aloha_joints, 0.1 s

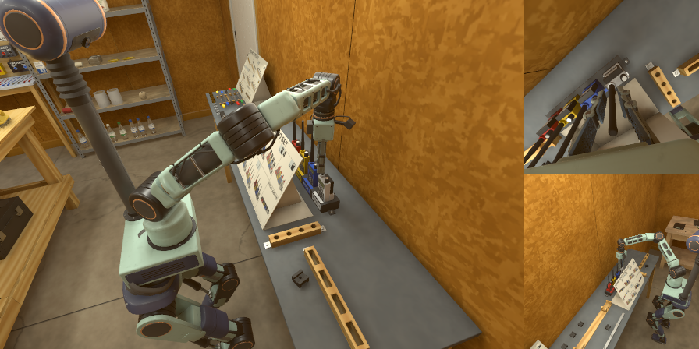R joints -142 -52 -104 85 -50 83 64, 562 52 1020, -1 0 -100, -42 -91 1, 26. Torso joints 330. Base. Camera 183 -639 1590, 19 77 -61, 95 -30 -9
[-2.481, -0.902, -1.807, 1.475, -0.871, 1.456, 1.115, 0.19, 0.330, 0.000, 0.000, 0.000]

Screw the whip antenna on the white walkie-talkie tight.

[-2.464, -0.959, -1.728, 1.484, -0.946, 1.504, 0.654, 0.19, 0.330, 0.000, 0.000, 0.000]
